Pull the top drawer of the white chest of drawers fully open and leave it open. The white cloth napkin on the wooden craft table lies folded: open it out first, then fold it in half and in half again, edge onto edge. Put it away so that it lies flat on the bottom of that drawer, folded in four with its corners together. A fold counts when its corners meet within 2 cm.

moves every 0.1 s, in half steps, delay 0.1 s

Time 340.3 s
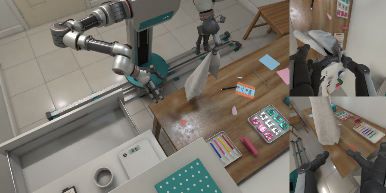C560 R525720394583555495494500400045t500467645i523603629m500531646r477603629e403682440 L581675406530579446539438431000t500511643i523422645m500497641r477423645e606645508

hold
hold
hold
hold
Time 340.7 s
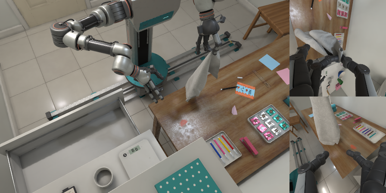C560 R525720394583555495494500400045t500467645i523603629m500531646r477603629e403682440 L581675406530579446539438431000t500511643i523422645m500497641r477423645e606645508

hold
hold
R509508496501492496500t500504500m500496500 L500492500
R520518493502484492500t500505500 L500484500
R532528489502478490500m500495500 L500480498
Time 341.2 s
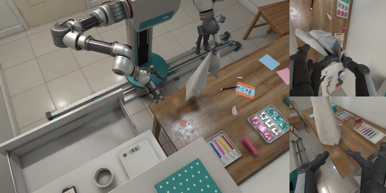C560 R526720394584554497496501400045t500468645i523603629m500530646r477603629e404682440 L581674407530579446538438432000t500511643i523422645m500497641r477423645e606644508

R536532486505476489500t500505500m500496500 L500476498
R540532487505474489500t500509498i500498502m500486497r500498502 L500474500
R540532487503472486500t500502500i500500501m500499500r500500501 L500472500
R541532485503470486500t500509498i500498501m500488497r500498502e560554459 L500472500
